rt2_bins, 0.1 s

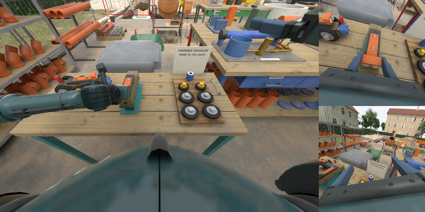R 431 -276 1252, 93 35 -7, 35 -86 36, 110. L 477 167 970, 81 0 -59, 0 -100 0, 54. Base. Head 0 50. Camera 106 0 1295, 64 0 -76, 0 -100 0

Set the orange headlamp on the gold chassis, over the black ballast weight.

0 128 128 128 128 128 128 0 128 128 128 128 128 128 108 128 128 128 128 128
